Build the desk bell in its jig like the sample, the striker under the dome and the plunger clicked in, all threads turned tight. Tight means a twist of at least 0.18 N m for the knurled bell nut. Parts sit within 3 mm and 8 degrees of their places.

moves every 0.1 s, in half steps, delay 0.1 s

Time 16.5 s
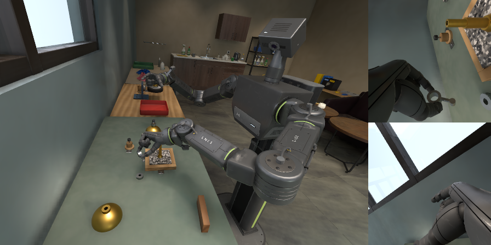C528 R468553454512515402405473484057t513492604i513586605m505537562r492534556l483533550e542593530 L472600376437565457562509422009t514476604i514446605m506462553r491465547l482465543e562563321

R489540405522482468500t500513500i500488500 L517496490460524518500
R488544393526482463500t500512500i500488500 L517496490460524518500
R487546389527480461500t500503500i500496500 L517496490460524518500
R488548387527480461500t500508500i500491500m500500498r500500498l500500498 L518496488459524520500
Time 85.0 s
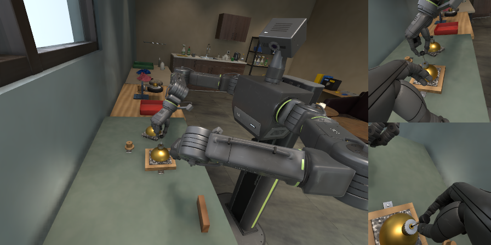C528 R487593399500600498432498426005t514526604i513549605m506538553r491536547l482535543e504550493 L514587362536587535570500429066t513500604i520421605m505421606r492466555l482467550e584543306

R504508502499500502500
R504506502
R502506501
R502506501
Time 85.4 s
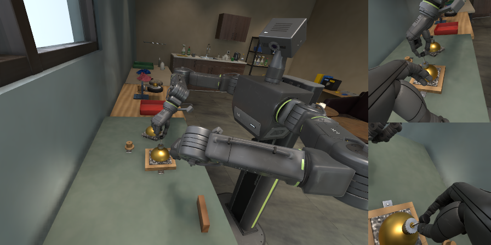C528 R487595399498600498433497426005t514526604i513549605m506538553r491536547l482535543e504550493 L514587362536587535570500429066t513500604i520421605m505421606r492466555l482467550e584543306

hold
hold
hold
hold
R501508503
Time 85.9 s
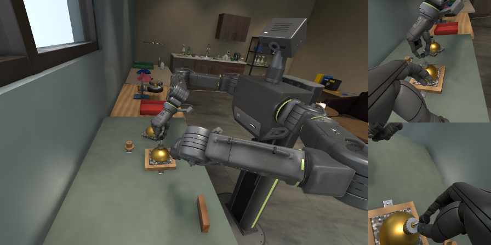C528 R487596399498600498432497426005t514526604i513549605m506538553r491536547l482535543e504551493 L514587362536587535570500429066t513500604i520421605m505421606r492466555l482467550e584543306

R503516503
R501524503
R501524503t499509498i501491497
R501518503t500503499i501497499
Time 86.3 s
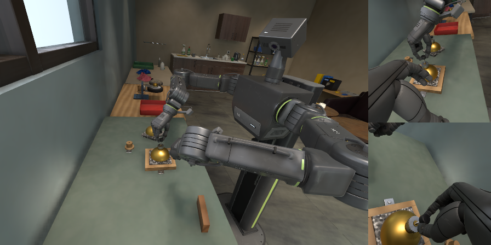C528 R487598399498600498433497426005t514526604i513549605m506538553r491536547l482535543e504552493 L514587362536587535570500429066t513500604i520421605m505421606r492466555l482467550e584543306

R503512503t500499500i500501500e500502496
Rt501499500i500501500e500498496
Rt501498500i500502500
Rt500498500
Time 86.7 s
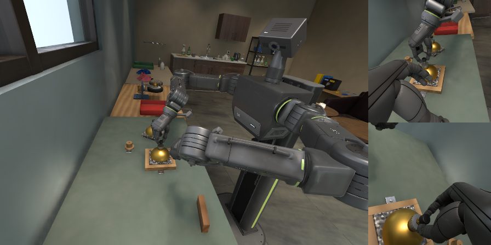C528 R487600399498600498433497426007t514525604i513551605m506538553r491536547l482535543e505553493 L514587362536587535570500429066t513500604i520421605m505421606r492466555l482467550e584543306

R502500501t500495500i500506500m500500501r500499501l500500501
Rt499497500i499506500m500500502r500500503
Rm500498506r500499503l500498504
Rm500499507r501497504l500499503
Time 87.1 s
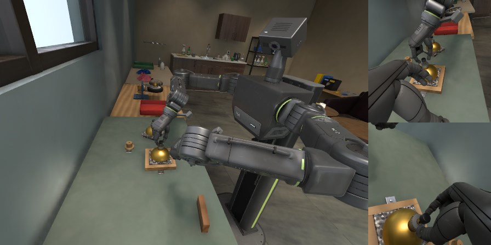C528 R487601399498600498433497426014t513521604i513557605m505537554r491535549l481535544e505553493 L514587362536587535570500429066t513500604i520421605m505421606r492466555l482467550e584543306

Rm500499506r500499505l501499505
Rm500500502
R501488503m500500502r500501503l501499502
R501474503l500500501
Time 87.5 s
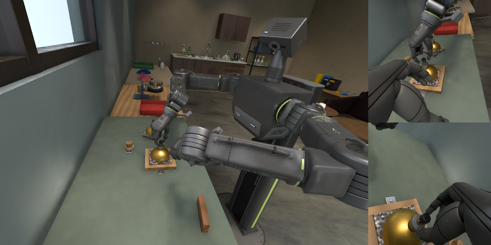C528 R487601399498600498433497426014t513521604i513558605m506536560r491534554l482533549e505553493 L514587362536587535570500429066t513500604i520421605m505421606r492466555l482467550e584543306

R499466497
R493468491m500501501l500500501
R490478483
R484494481
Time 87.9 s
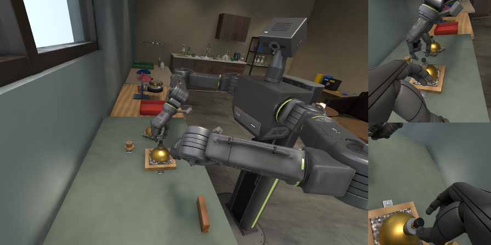C528 R486596398498600498432497426014t513521604i513558605m506536562r492534555l482533550e504551492 L515587362536587535570500429066t513500604i520421605m505421606r492466555l482467550e584543306

R487506484
R493514491
R499516497
R502518501
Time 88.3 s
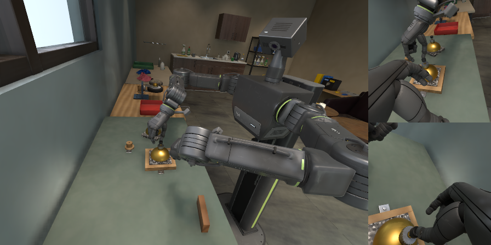C528 R484596395498600498433497426014t513521604i513558605m506537562r492534555l482533550e504551489 L514587362536587535570500429066t513500604i520421605m505421606r492466555l482467550e584543306

R501524503
R499528502
R499530502t500499501
R497530501
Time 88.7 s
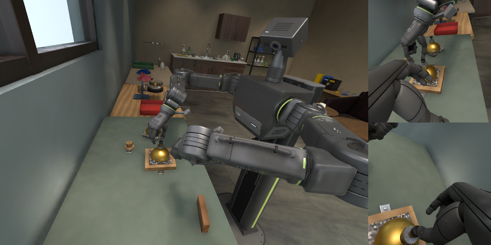C528 R485597395498600498433497426013t513522603i513558605m506537562r492534555l482533550e504552489 L515587362535587535570500429066t513500604i520421605m505421606r492466555l482467550e584543306

hold
Rt501498502
hold
hold
R498504504t501498502 L498500499
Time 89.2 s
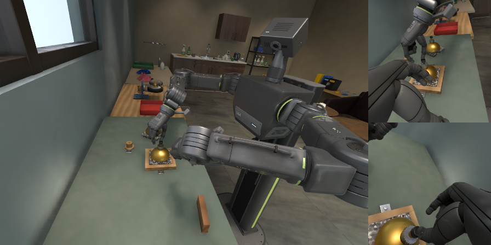C528 R484597395499600498433498426014t512521604i513558605m506537562r492534555l482533550e504552489 L515587362535587535570500429066t513500604i520421605m505421606r492466555l482467550e584543306

R494480508497502501500t501494502i500503500e499486513
R479464535489510495500t501487501i500509500e507484542
R463452565481516488500t500479500i500514500
R451456594473524480500t500482499i500517500
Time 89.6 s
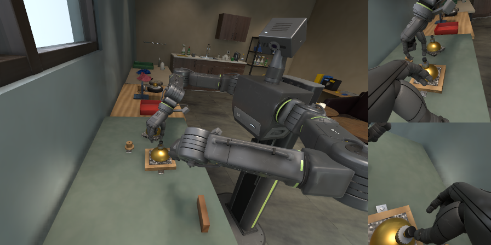C528 R483595396500600497432498427020t513516606i513561605m506537562r492534555l482533550e504551490 L514587361536586535570500429066t513500604i520421605m505421606r492466555l482467550e584543306

R443470608470526477500t499489499
R437482612469528476500t499496499
R432488613468530474500
R433490611468530474500
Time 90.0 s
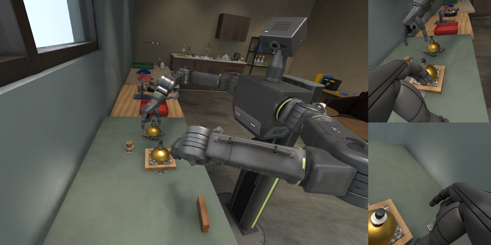C528 R473589413511597479421496439045t512500605i513578606m506537562r492534555l482533550e509552507 L515587362535587535570500429066t513500604i520421605m505421606r492466555l482467550e585543306

R436492610469530474500
R444492600472526478500e539506563
R452492586477522482500t500501500
R468494556486514488500
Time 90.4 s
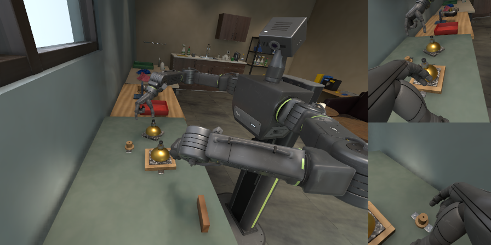C528 R463588430520590460412499453046t512499604i513578605m506537562r492534555l482533550e516554520 L515587362536587535570500429066t513500604i520421605m505421606r492466555l482467550e584543306

R484496528492508494500
hold
hold
hold
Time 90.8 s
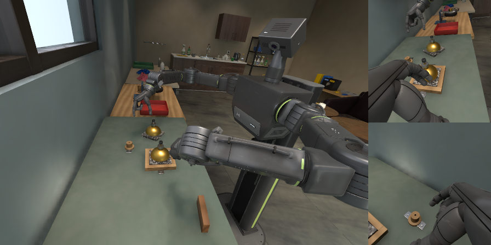C528 R460587435521586454409500458045t512500604i513578605m506537562r492534555l482533550e518554524 L514587362536587535570500429066t513500604i520421605m505421606r492466555l482467550e584543306

hold
hold
hold
hold
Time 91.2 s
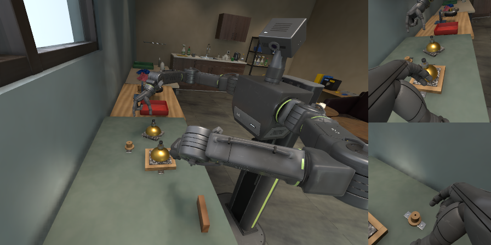C528 R460587435521587454409500458045t512500604i513578605m506537562r492534555l482533550e519555524 L515587362536587535570500429066t513500604i520421605m505421606r492466555l482467550e584543306

R503500499
hold
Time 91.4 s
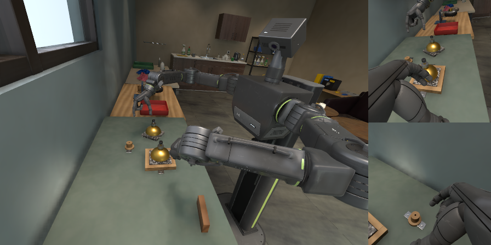C528 R460587435521587455409500458045t512500604i513578605m506537562r492534555l482533550e519555524 L514587362536587535570500429066t513500604i520421605m505421606r492466555l482467550e584543306

hold
hold
hold
hold
hold
hold
hold
hold
hold
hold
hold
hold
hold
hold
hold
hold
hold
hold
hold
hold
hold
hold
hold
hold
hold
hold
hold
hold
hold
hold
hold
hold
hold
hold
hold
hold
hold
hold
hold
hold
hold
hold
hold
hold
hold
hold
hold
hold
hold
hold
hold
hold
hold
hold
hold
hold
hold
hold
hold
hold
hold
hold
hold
R502498501
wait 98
done
